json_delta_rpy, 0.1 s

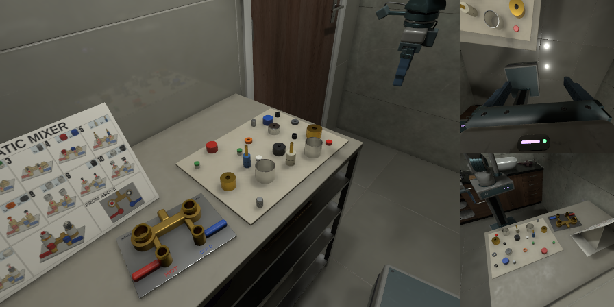R 412 -231 251, 0 0 -100, 0 -100 0, 110. Base. Camera 380 605 571, 48 -62 -62, -82 -56 -8

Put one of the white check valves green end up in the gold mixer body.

{"base": {"forward": 11.3, "left": 0.3, "turn_left": 3.1}}
